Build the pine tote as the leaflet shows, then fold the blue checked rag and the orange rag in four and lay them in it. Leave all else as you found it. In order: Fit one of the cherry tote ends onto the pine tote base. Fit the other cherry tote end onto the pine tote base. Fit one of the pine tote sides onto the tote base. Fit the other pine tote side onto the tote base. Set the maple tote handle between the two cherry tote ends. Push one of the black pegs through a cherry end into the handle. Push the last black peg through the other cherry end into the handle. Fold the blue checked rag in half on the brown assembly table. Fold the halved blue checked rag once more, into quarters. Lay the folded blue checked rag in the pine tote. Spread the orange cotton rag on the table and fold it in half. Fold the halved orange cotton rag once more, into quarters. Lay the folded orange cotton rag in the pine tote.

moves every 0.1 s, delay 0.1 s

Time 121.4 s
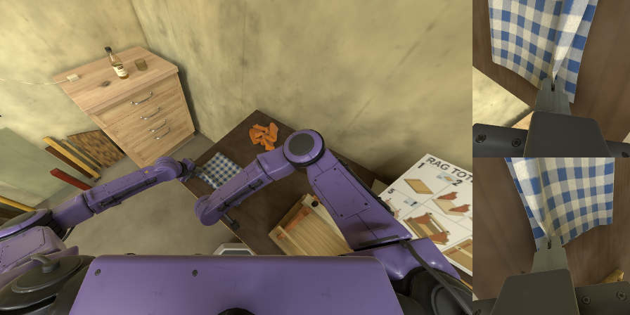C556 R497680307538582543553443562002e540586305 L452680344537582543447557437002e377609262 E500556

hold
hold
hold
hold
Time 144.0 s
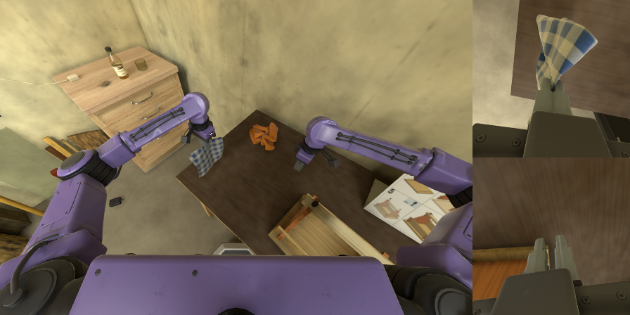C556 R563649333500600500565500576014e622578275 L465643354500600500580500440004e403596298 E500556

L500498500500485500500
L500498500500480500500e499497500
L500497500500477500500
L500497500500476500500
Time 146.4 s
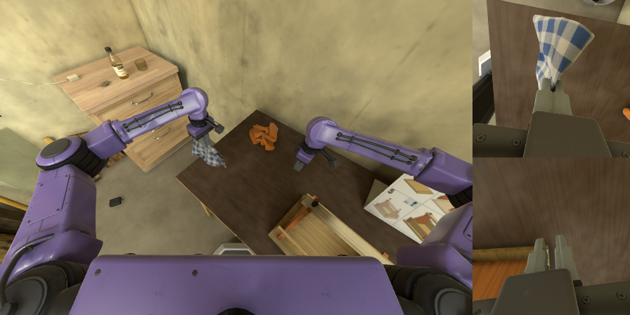C556 R563649333500600500565500576014e622578275 L465639354500600500561500579004e402584299 E500556

L500498500500479500500
L500498500500483500500
L500499500500488500500
L500499500500493500500
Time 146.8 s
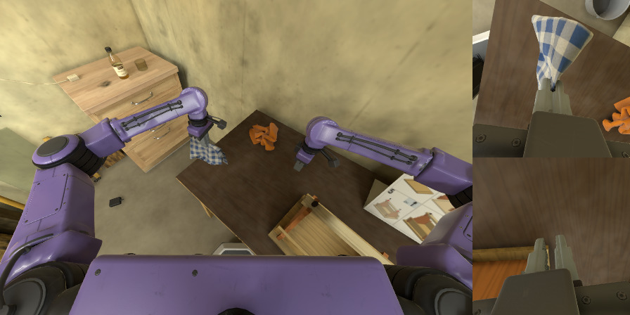C556 R563649333500600500565500576014e622578275 L465638354500600500542501591004e402583299 E500556

hold
hold
hold
hold
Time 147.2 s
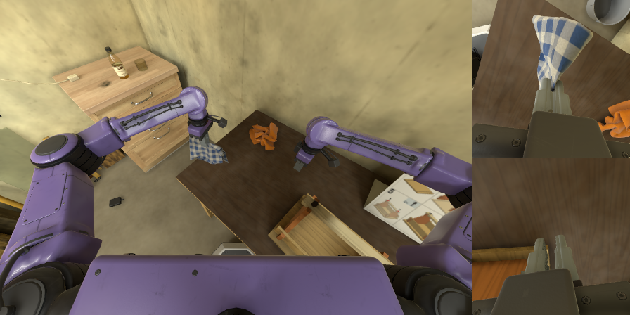C556 R563649333500600500565500576014e622578275 L465638354500600500538500592004e402582299 E500556

hold
hold
hold
hold
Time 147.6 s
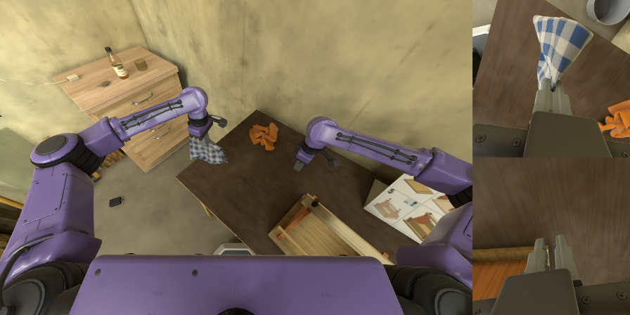C556 R563649333500600500565500576014e622578275 L465638354500600500538500592004e402582299 E500556

R502493499 L500496500500502500500
R505486498 L499493500500505500500
R514476494 L499490500500510500500e500501500
R524469490 L499491500500515500500
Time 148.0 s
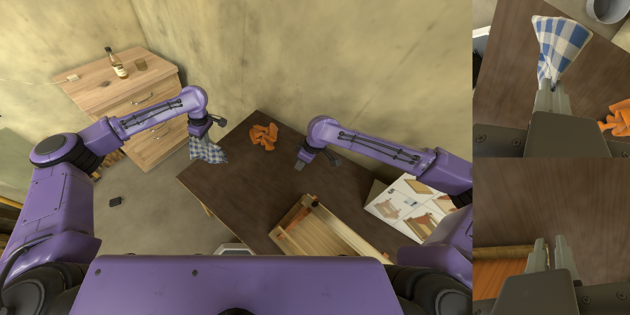C556 R565646332500600500565499576014e623577273 L465637354500600500542500591004e402582299 E500556

R535462486 L499492500500519500500
R542457483 L498493501500522500500
R547455481 L498493501500524500500
R548454480 L497494501500525500500e500504500
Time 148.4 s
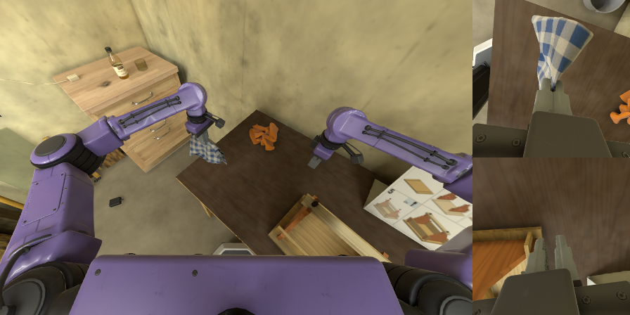C556 R576633328500600501565499576014e628575262 L465634354500600500561501579004e402582299 E500556

R549453480 L497494501500525500500e499505499
R548454481 L497495501500525500500e499506499
R545457482 L498496501500525500500e498505498
R539463484 L498496501500525500500e499504499
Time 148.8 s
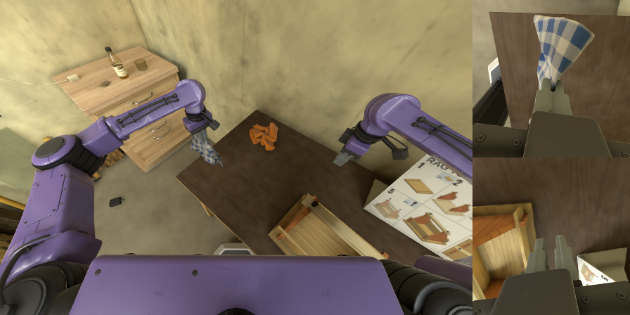C556 R591619322500600501565499576014e632575249 L464632355500600500580500560004e401583299 E500556

R530477488 L498496502500525500500e501505500
R520491492 L498496502500525500500
R511500496 L498496502500525500500
L498496501500525500500
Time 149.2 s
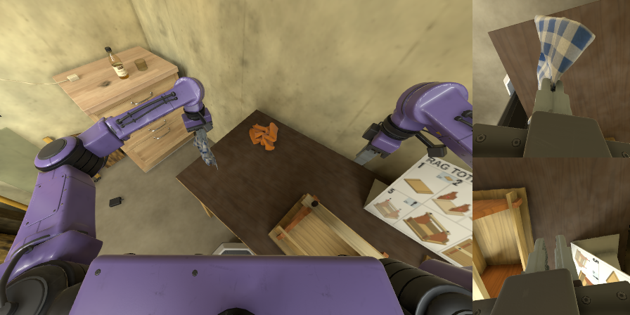C556 R599614319500600501565500576014e633576244 L463631355500600500593500536004e401585299 E500556

L497496501500526500500
L497496501500526500500e500506499
L497496501500526500500
L498497501500525500500
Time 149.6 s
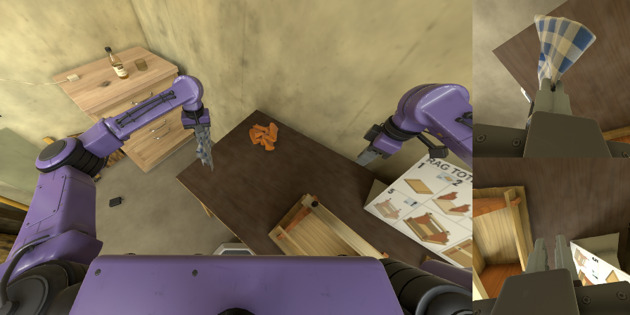C556 R600614319500600500565500576014e633577243 L462630355500600500599500512004e401585299 E500556

L498498501500525500500
L498498501500524500500
L498499501500523500500e501506500
L498501501500520500500
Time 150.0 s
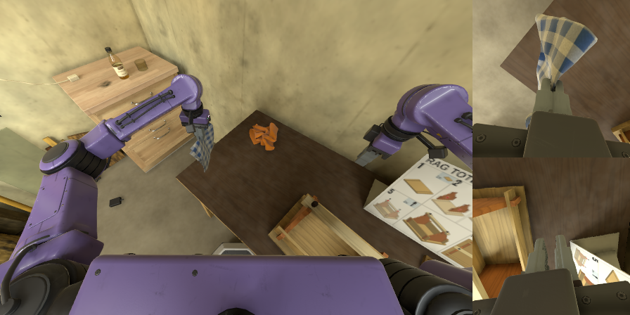C556 R600614319500600500565500576014e633576243 L462630356500600500598500482004e401587299 E500556

L498504501500516500500
L499506501500511500500
hold
L500503500500503500500
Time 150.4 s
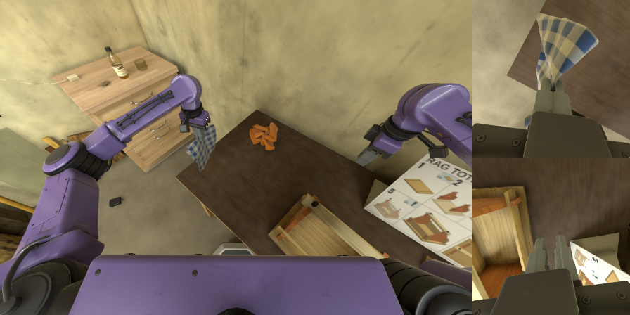C556 R600614319500600500565500576014e633576243 L461631356500600500595500467004e402589298 E500556

hold
hold
hold
hold
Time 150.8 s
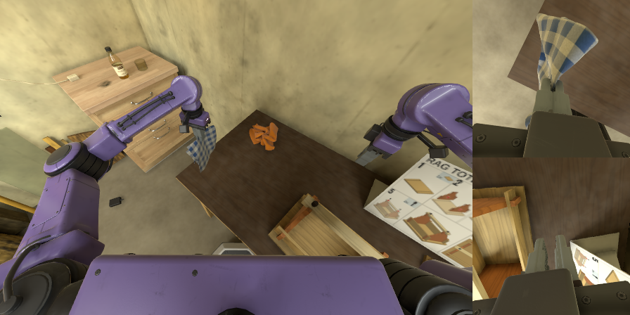C556 R600614319500600500565500576014e633576243 L461631356500600500594500466004e402589298 E500556

hold
hold
hold
B497500494
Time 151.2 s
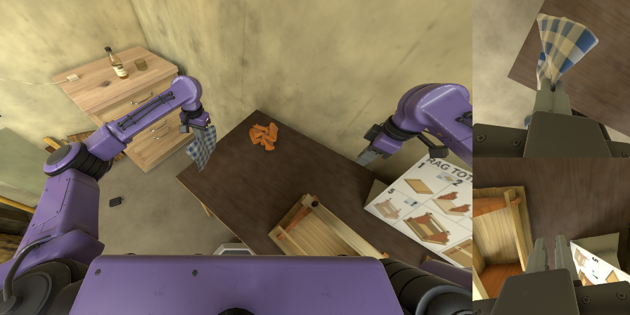C556 R600614319500600500565500576014e633576243 L461631356500600500594500467004e402589298 E500556

B490500482
R501500498 B481501466
L502498497 B473501450
R503499494 B467502437
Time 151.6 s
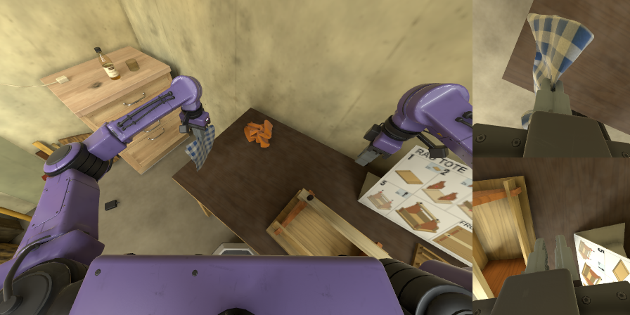C556 R600614318501600500565500576014e633576242 L462632356500600499594499467004e402589297 E500556

L503498497501501501500 B462503428
R501499498 B458503422
B456503421
B456503421
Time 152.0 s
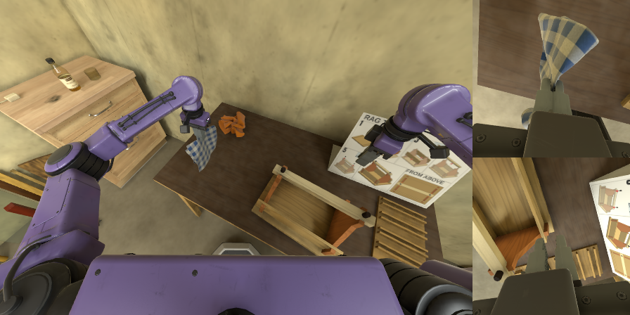C556 R600614318500600500565500576014e632577243 L461631356499600500594501466004e402589298 E500556

L499499499 B459503424
B463503432
B469502444
B476502458
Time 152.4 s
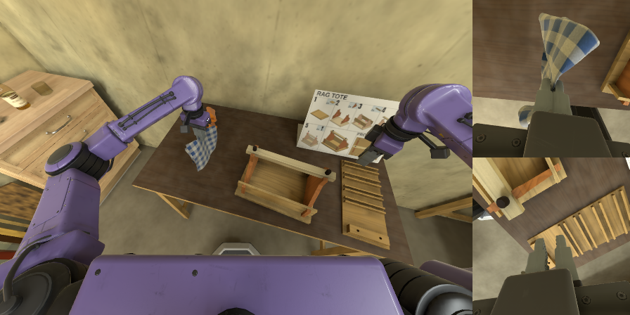C556 R600614318500600501565499576014e632577248 L462631356499600500594501466004e400589299 E500556

R497500503 L497501502 B485501474
B493501488
R497501504 L497501502
hold
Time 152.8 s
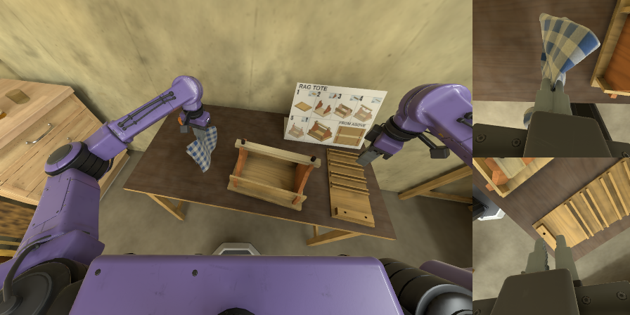C556 R600614319500600501565499576014e633577244 L461631356499600500594501466004e402589299 E500556

hold
hold
hold
hold
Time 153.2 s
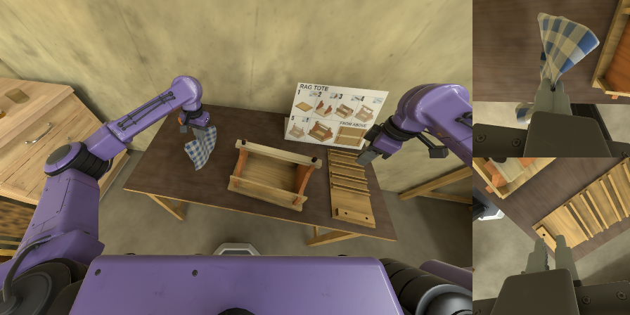C556 R599614319500600500565500576014e633576244 L461631356499600500594501466004e402589299 E500556

hold
hold
B500500500
hold
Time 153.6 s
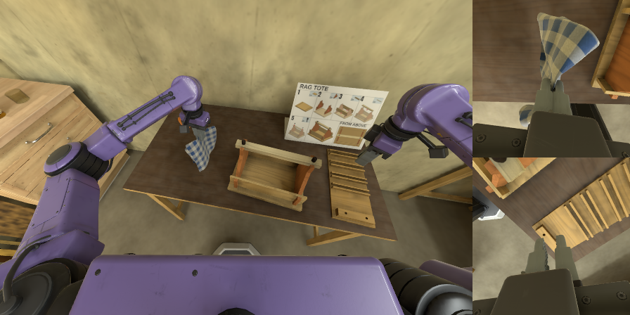C556 R600614319500600500565500576014e633576243 L461631356500600500594501466004e402589298 E500556

hold
hold
hold
hold
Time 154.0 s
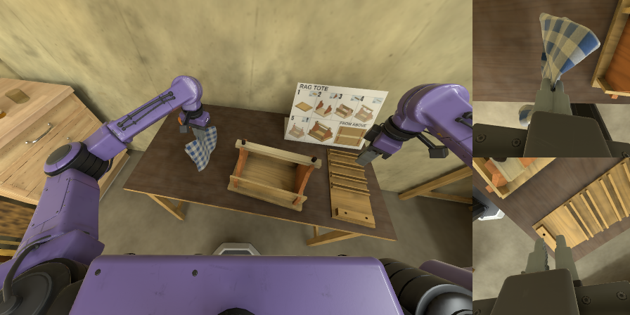C556 R600614319500600500565500576014e633576243 L461631356499600500594501466004e402589298 E500556

hold
hold
hold
hold
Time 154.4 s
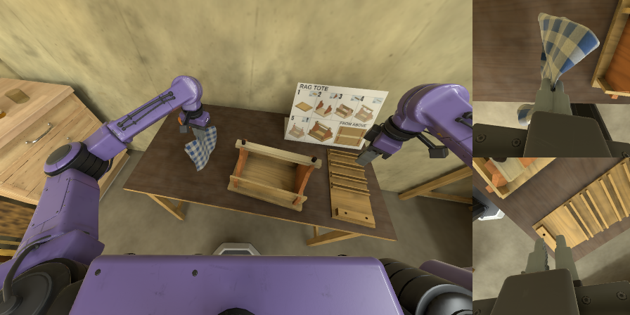C556 R600614319500600500565500576014e633576243 L461631356499600500594501466004e402589298 E500556

hold
hold
hold
hold
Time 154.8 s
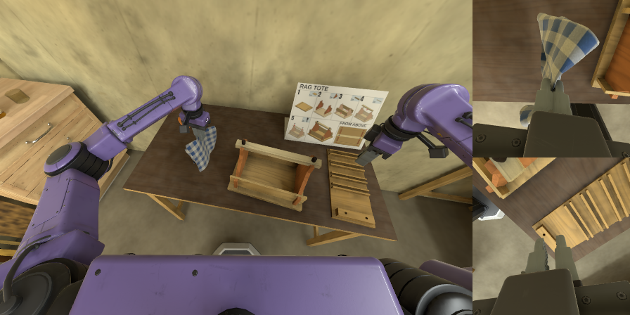C556 R600614319500600500565500576014e633576243 L461631356499600500594501466004e402589298 E500556

E492499
E470498
E444496
E429495
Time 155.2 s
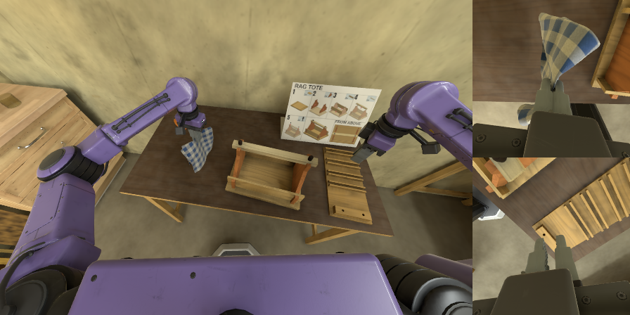C556 R592614327500600500558500582014e631577255 L451631352499600500597501474004e396589290 E495556

E436495
hold
hold
hold
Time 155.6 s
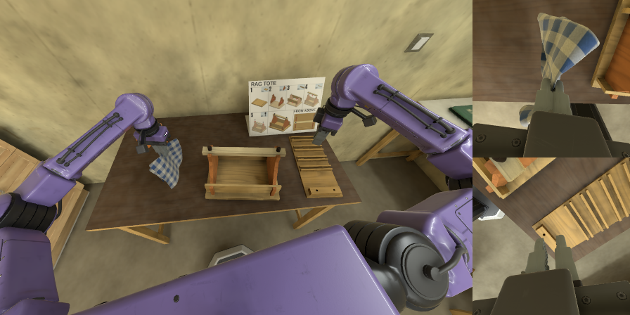C555 R569614344500600500539500592014e623577283 L426631339499600500600501495004e386589266 E483555

hold
hold
hold
hold
hold
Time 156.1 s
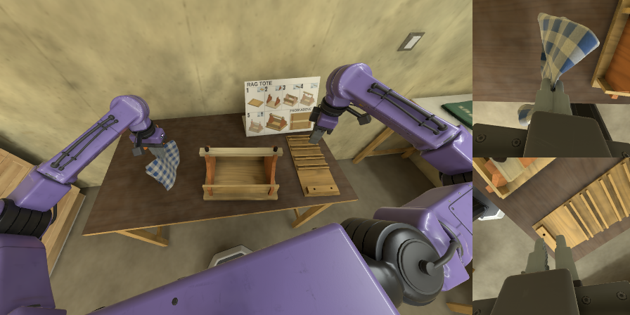C555 R568614345500600500538500592014e623577284 L425632338499600500600501496004e386589265 E483555

hold
hold
hold
hold
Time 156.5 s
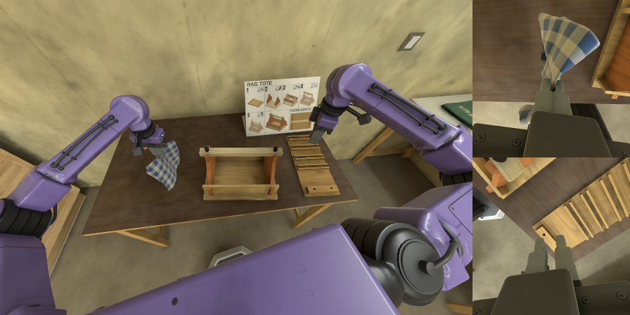C555 R568614345500600500538500592014e623577284 L425632338499600500600501496004e386589265 E483555

L501497498500503500500
L502494496500506500500
L504488494500511500500
L506483491500516500500
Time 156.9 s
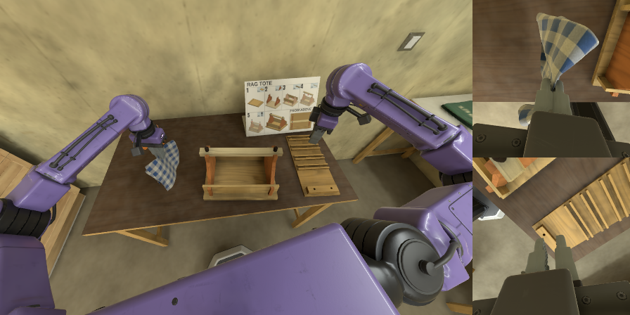C555 R568614345500600500538500592014e623577283 L425630337500600500600500491004e385589265 E483555

L507478489500521500500
L508476487500524500500e497493498
L509474486500525500500e498493499
L510474485500526500500e498493499
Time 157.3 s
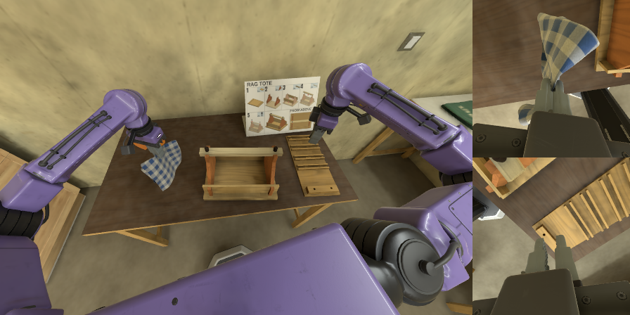C555 R568614345500600500538500592014e623577284 L428623334500600500595501468004e384586264 E483555

L510476485499526500500e498491499
L510478485499526500500e499492500
L510481485499526500500
L510484485500526500500
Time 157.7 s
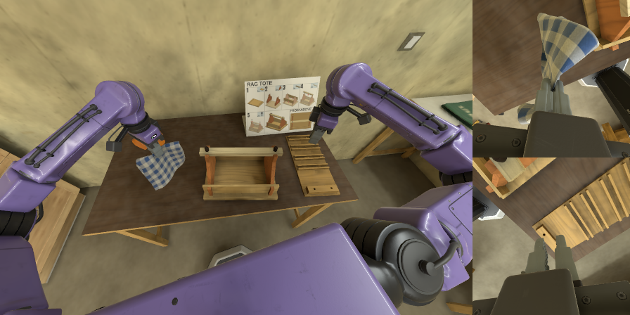C555 R568614345500600500538500592014e623577284 L431616329500600500582500443004e384584264 E483555

L510487484500526500500
L510489483500526500500
L511492483499526500500e499501499
L511494483499526500500e499500499
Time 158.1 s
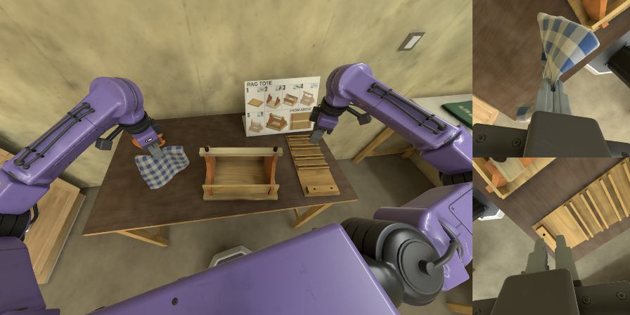C555 R568614345500600500538500592014e623577284 L434612324500600501563501422004e383583263 E483555

L512496483499526500500e498497498
L512497483500526500500
L513498483500526500500
L515499483500526500500
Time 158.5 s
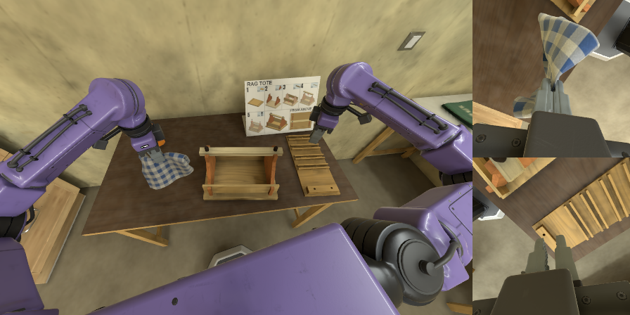C555 R568614345500600500538500592014e623577284 L438610319500600500538500408004e382582262 E483555

L518499484500526500500
L524499486500526500500e505498506
L537501493500523500500e515497517
L550502500499518500500e528497529
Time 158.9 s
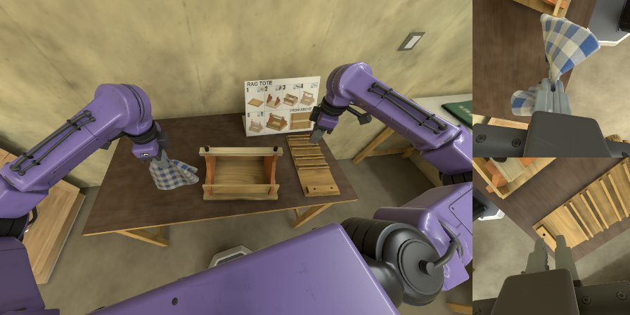C555 R568614345500600500538500592014e623577284 L445611315500600501511501401004e384582264 E483555

L562504509499511500500e540499538
L569504515e549501541
L573505519500502499500
L574505521
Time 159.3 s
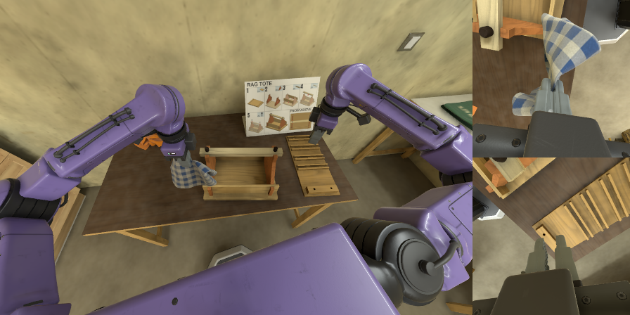C555 R568615345500600500538499592014e623577283 L465612318499600499501499400004e397582276 E483555

L574505521e564501533
L573506521e566501528
L571509521503500500500e566506522
L567513520505500500500e563509516
